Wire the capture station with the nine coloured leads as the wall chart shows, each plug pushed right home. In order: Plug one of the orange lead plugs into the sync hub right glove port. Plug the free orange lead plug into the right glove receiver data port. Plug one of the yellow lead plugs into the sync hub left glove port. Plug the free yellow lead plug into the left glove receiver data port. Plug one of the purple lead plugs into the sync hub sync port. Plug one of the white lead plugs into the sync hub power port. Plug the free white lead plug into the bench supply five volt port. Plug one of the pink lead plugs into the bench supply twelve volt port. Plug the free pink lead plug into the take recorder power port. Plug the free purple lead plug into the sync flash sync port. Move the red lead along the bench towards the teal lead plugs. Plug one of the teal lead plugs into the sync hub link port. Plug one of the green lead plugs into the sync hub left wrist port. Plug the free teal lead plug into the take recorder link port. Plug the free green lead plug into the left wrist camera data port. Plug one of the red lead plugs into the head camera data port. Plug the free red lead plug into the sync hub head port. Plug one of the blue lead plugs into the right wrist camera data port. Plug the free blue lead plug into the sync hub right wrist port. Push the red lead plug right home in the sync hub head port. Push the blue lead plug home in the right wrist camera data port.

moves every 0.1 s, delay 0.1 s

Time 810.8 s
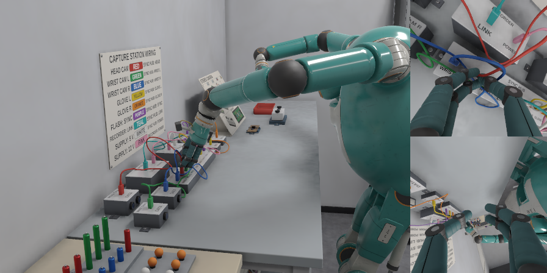C514 R555567700494567426592475471023t500479645i512519647m488519647e631514740 L474600571456589511477477594000t500507645i512494644m488500645e543528508

L502513499t500491496i500505499m500501499
L502510499t500499499i500499501m500494501
L501507499t500507500i500492502m500487502
L501503499t500510501i500490502m500486502
L502500499t500510501i500488503
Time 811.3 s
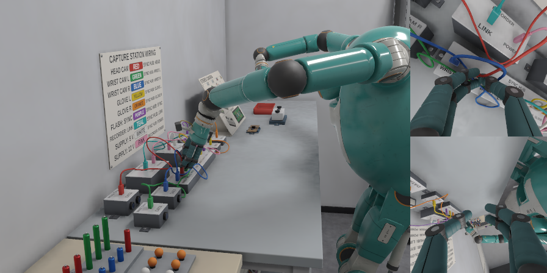C514 R555567700494567426592475470023t500479645i512519647m488519647e632514740 L474600571456589511477477595001t500511645i512494644m488492646e543528508

L502497499i500487504
L501498499t500502500i500488504
L500499500t500499500i500493502
L502498499500501501500t500499500i500501500
L505498498500502503500
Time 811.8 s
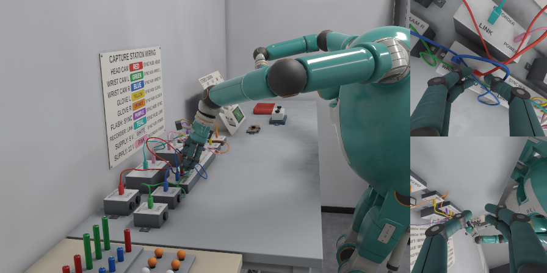C514 R555567700494567426592475470023t500479645i512519647m488519647e632513740 L475599571457590511477478595018t500518645i512480648m488484647e544527507

L509498497500503505500i500504499
L511497496499504507500
L511495495499505509500
L512495496500506510500
L512494496500507510500e510495484
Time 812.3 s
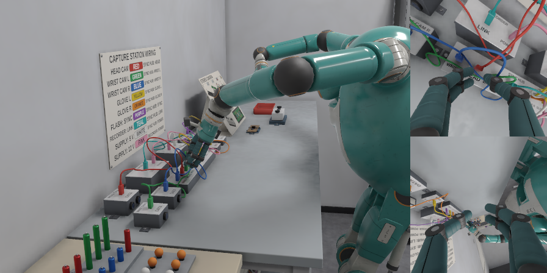C514 R555567700494567426592475470023t500479645i512519647m488519647e632514740 L480596569446583513487477596016t500517645i512484647m488484647e548526500

L511493496499507511500
L509494496499506509500
L508497497500505507500
hold
hold
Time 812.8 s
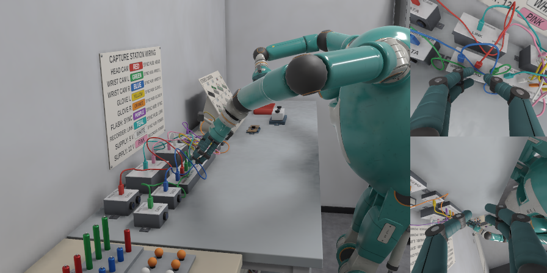C514 R555567700494567426592475471023t500479645i512519647m488519647e632514740 L485592567435574518502478597016t500517645i512484647m488484647e553525494

hold
hold
hold
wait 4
L499500493500499499500
L497499484500498496500
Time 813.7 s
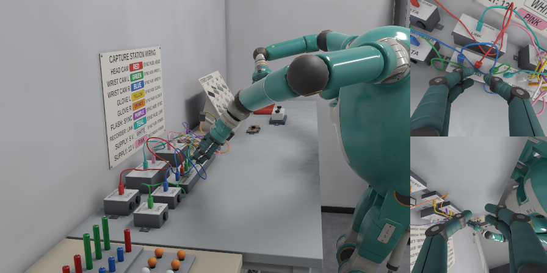C514 R555567700494567426592475470023t500479645i512519647m488519647e632514740 L485592565436575518501477597016t500517645i512484647m488484647e553525493

L493496472500497493500
L490495462499495491500
L488497460499495490500
L486499462500495491500
L483501465500496492500
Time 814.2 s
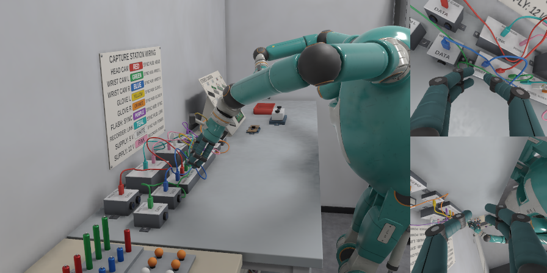C514 R555567700494567426592475470023t500479645i512519647m488519647e632514740 L480591547446583513490478597016t500517645i512484647m488484647e558518487

L481504469500497493500e500495501
L481505472500497493500
L483504475499497494500
L488505482499497496500
L492503489500498498500
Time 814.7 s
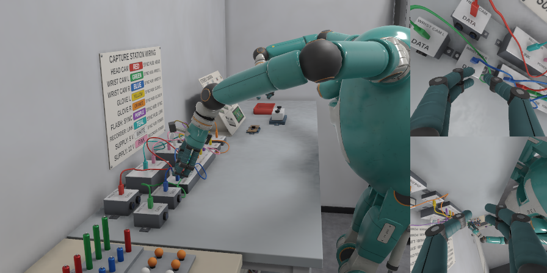C514 R555567700494567426592475471023t500479645i512519647m488519647e632514740 L472593532456589511482479596016t500517645i512484647m488484647e557517488

L496501494
hold
hold
hold
L499503501500499499500
L497507501500498498500
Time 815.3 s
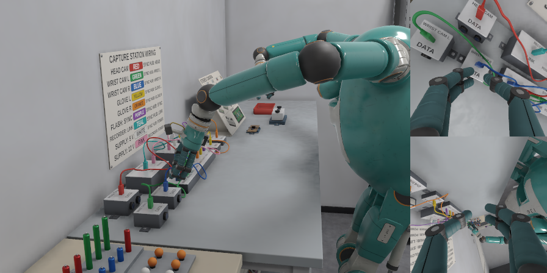C514 R555567700494567426592475470023t500479645i512519647m488519647e632514740 L471593531456589511480479596016t500517645i512484647m488484647e557518489

L496509501501498498500
L495509502501498499500
L495505502
L494502502
L493501503
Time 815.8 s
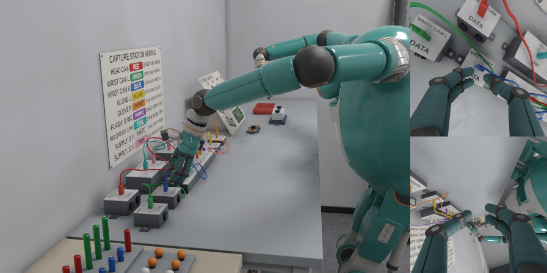C514 R555567700494567426592475470023t500479645i512519647m488519647e632514740 L468597531458590510477478595016t500517645i512484647m488484647e554520492

L493500503
L495500502
L496500502
L497500501
hold
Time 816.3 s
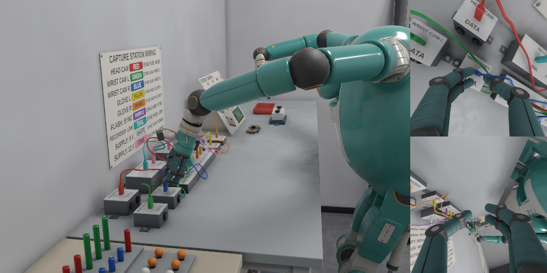C514 R555567700494567426592475470023t500479645i512519647m488519647e632514740 L466597532458590510477478595016t500517645i512484647m488484647e553521494

hold
hold
Lt500495500i500505500m500506499
L499499500m500506500
Lt500495500i500505500m500506500
Lt500495500i500505500m500505500
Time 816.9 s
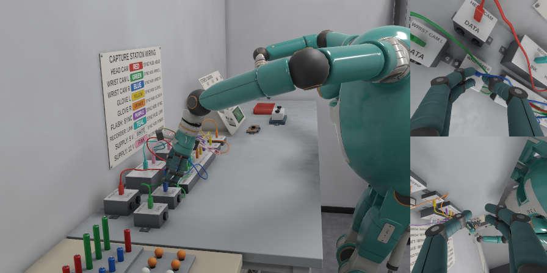C514 R555567700494567426592475470023t500479645i512519647m488519647e632514740 L465597532458590510477478595007t500513645i512488647m488489647e552521494

Lt500495500i500501500m500506500
Lt500495500m500506500
L500501500t500495500m500506500
Lt500495500m500506499
Lt500496498i500506498m500503498
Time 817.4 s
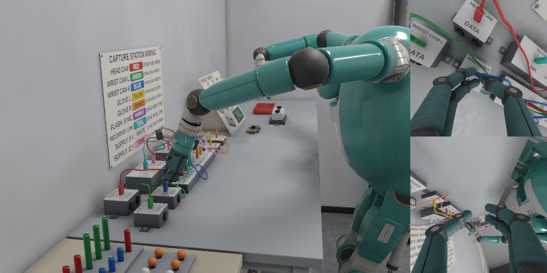C514 R555567700494567426592475470023t500479645i512519647m488519647e632514740 L465597532458590510477478595000t500507646i512487647m488496647e552521494

Lt500493496i500510497m500506497
Lt500492496i500511497m500507497
Lt500491496
Li500511496
L500502501t500490495i500512495m500507497
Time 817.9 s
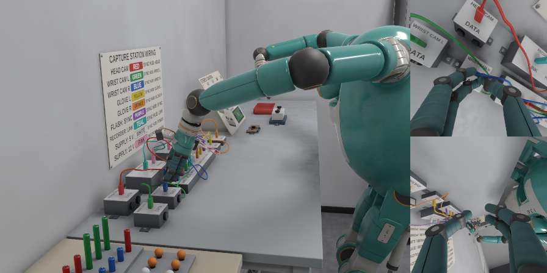C514 R555567700494567426592475470023t500479645i512519647m488519647e632514740 L465597532458590510477479595000t500506645i512488648m488499646e552521494

L501503501t500489495i500513495m500507496
L501504501
L501506501
L501507500
L502509500
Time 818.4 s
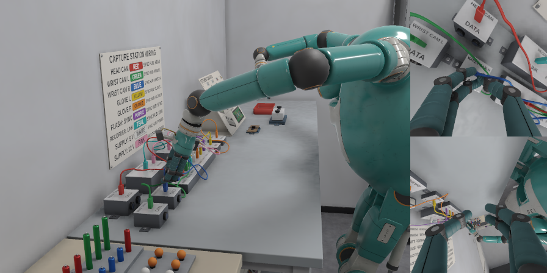C514 R555567700494567426592475471023t500479645i512519647m488519647e632514740 L465597532457590510477479595000t500506645i512488648m488499646e553522494

L502510500
L502512501
hold
hold
hold
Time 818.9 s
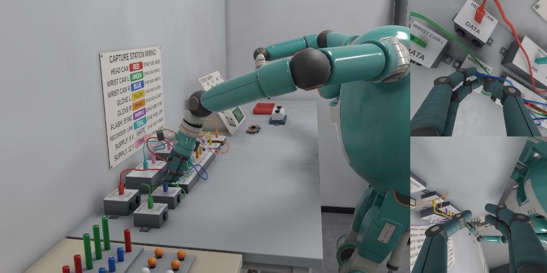C514 R555567700494567426592475471023t500479645i512519647m488519647e631514740 L465597532456589510478479595000t500506645i512488648m488499646e553522494

L502512501
L503512501
L503513502
hold
hold
L502510501t500490495i500512495
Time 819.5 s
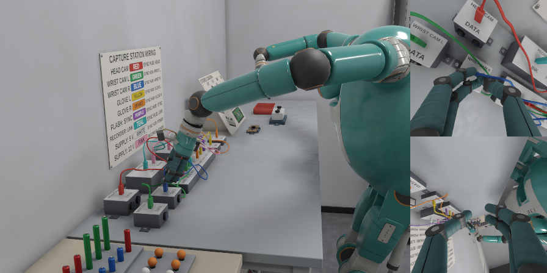C514 R555567700494567426592475471023t500479645i512519647m488519647e631514740 L465597532456589510478479595000t500506645i512488648m488499646e553522493

L501507501t500495497i500508497m500502499
L499504501t500504499i500501498m500492500
L499501501t500510501i500496499m500486501
L498497500t500511501m500487501
L497495500t500510501i500495500m500491501
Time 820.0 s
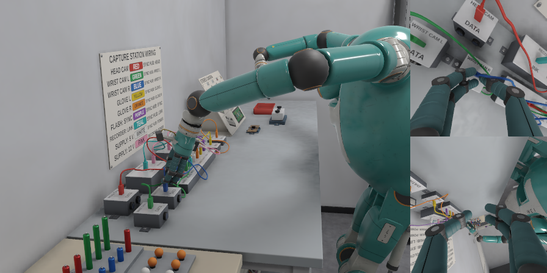C514 R555567700494567426592475470023t500479645i512519647m488519647e632514740 L465597532458590510477479595009t500513645i512486646m488488646e552522494

L498495500t500507500i500497500
L500498500t500505500i500499500
L503499499500500501500
L506499498500501503500
L509498496500503505500t500500501
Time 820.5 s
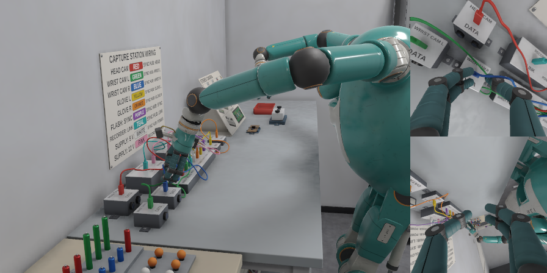C514 R555567700494567426592475470023t500479645i512519647m488519647e632513740 L466595532455588511479478595020t500521645i512484646m488484647e554520492

L511496496500504507500
L511495495500505509500t500498500
L511495495500507510500t500497500
L512495495500507511500
L511494496500507511500
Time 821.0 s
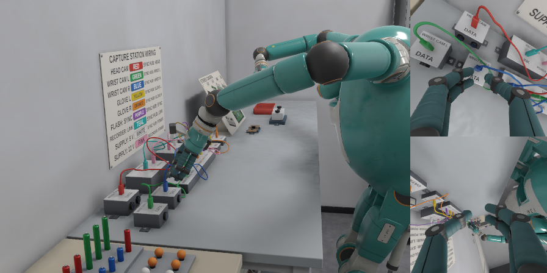C514 R555567700494567426592475470023t500479645i512519647m488519647e632513740 L471592530442580515493477597017t500518646i512484646m488484647e563517483

L510495497500506509500
L507496497500504507500
L503498498500502504500
L501500500
hold
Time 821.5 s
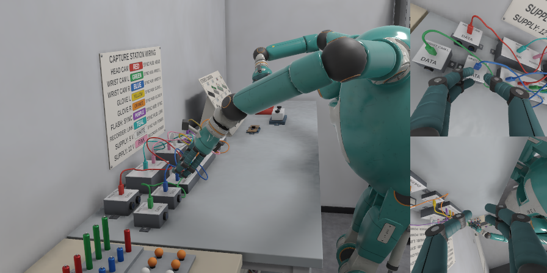C514 R555567700494567426592475470023t500479645i512519647m488519647e632514740 L475589529435573518502478597017t500518646i512484646m488484647e568516479

L500501500
Lt500503500i500496501m500496500
L503499501501498497500t500512500i500488501m500488500
L506497502502496494500i500489500
L511494504504493490500
L517493506505490486500e499489502
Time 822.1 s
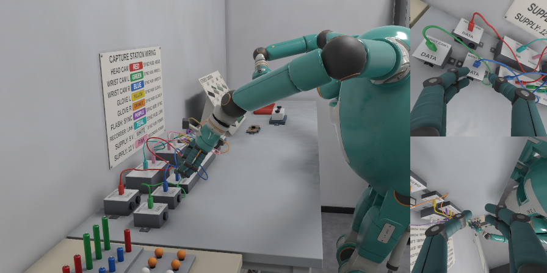C514 R555567700494567426592475470023t500479645i512519647m488519647e632514740 L477588530440578517494474596038t500529646i512473647m488473647e568514480

L520490508507488482500
L522489508508487480500
L522488508508486480500
L522489508507486480500
L522489508508487480500
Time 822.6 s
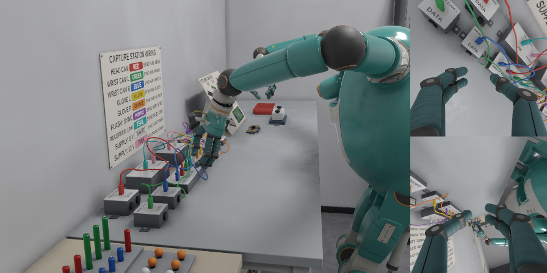C514 R555567700494567426592475470023t500479645i512519647m488519647e632514740 L491582536468593520456467584040t500529646i512472647m488472647e567509481

L521489507508486479500
L520490507508486479500
L519491508508486480500
L519491507508486480500
L519491506508486480500
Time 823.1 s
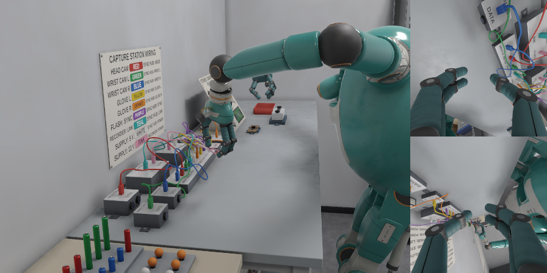C514 R555567700494567426592475470023t500479645i512519647m488519647e632514740 L501577540494595531428475564040t500529646i512472647m488472647e566508482

L519491506508487480500
L519491506508487480500
L520492506508486480500
L520492506508486480500
L519492506508486480500
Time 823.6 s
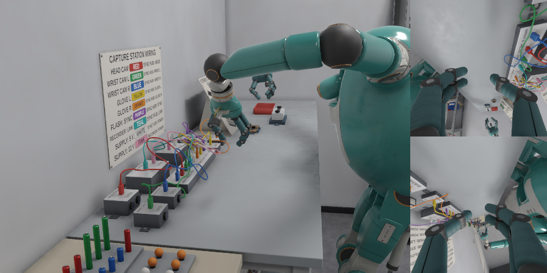C514 R555567700494567426592475470023t500479645i512519647m488519647e632514740 L513572544518586549408497539040t500529646i512472647m488472647e566509481

L518492505507486480500
L515494504507488482500
L511496503507489484500
L507498502505492488500
L503499501503495493500
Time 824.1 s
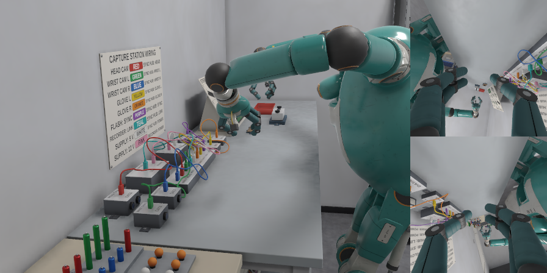C514 R555567700494567426592475470023t500479645i512519647m488519647e632514740 L520568547529570565404522519040t500529646i512472647m488472647e569510480

L501500500501498497500
hold
hold
hold
hold
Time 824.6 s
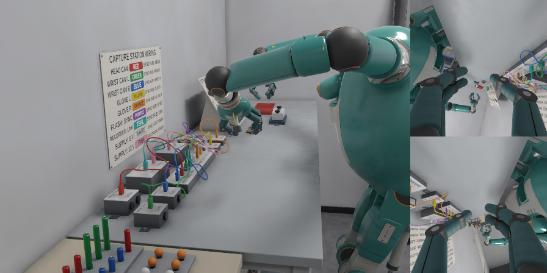C514 R555567700494567426592475470023t500479645i512519647m488519647e632514740 L520568547530569566405524518040t500529646i512472647m488472647e569510479

hold
hold
hold
hold
hold
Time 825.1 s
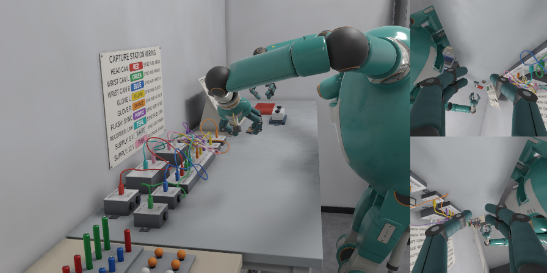C514 R555567700494567426592475470023t500479645i512519647m488519647e632514740 L520568547530569566405524518040t500529646i512472647m488472647e569510480

done
